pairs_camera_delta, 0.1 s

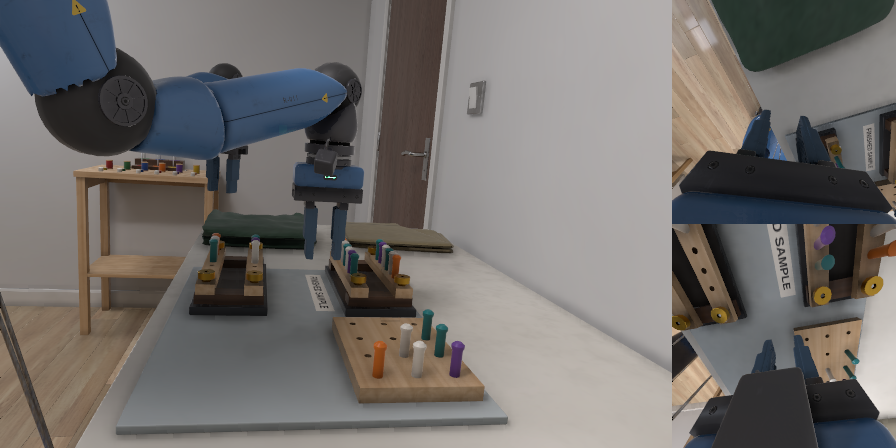R -19 37 706, -7 98 18, 99 4 16, 29. L -251 -83 1073, -7 98 18, 93 13 -35, 38. Base. Camera 1067, 7 -98 -18

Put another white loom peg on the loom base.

R: position x=+38 y=+11 z=-45 rotation rx=-0.3 ry=+0.0 rz=-0.1 | L: position x=+0 y=+0 z=+0 | base forward=+0 left=+0 turn_left=+0.0
